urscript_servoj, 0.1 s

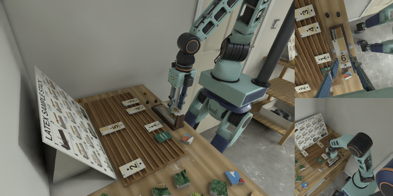R joints -47 21 -47 131 26 37 71, 378 26 99, 0 -1 -100, -100 2 0, 41. Torso joints 398. Base. Camera 832 460 533, -47 -69 -55, -85 52 7
servoj([-0.8147, 0.3708, -0.8239, 2.2898, 0.4482, 0.6450, 1.2448])
rq_move(180)
set_torso([0.398])
set_base([0.000, 0.000, 0.0000])

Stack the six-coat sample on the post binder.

servoj([-0.7541, 0.4225, -0.7601, 2.3010, 0.5239, 0.5911, 1.1783])
rq_move(196)
